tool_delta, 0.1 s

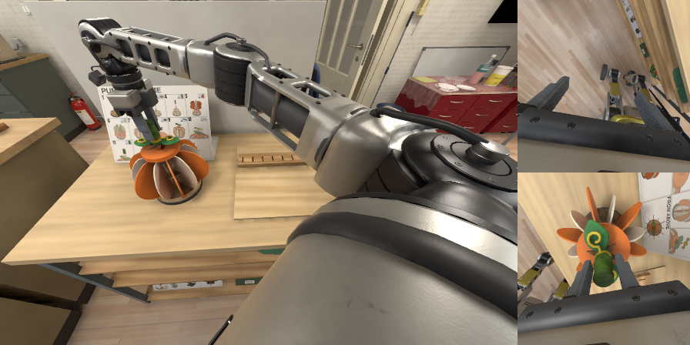R -302 264 428, 0 100 -1, 0 1 100, 38. L -345 201 -106, 0 100 0, 67 0 74, 110. Base. Head -48 45. Camera 503, 0 71 71, 100 0 0

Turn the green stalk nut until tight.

R500500500500500448500 B500500500
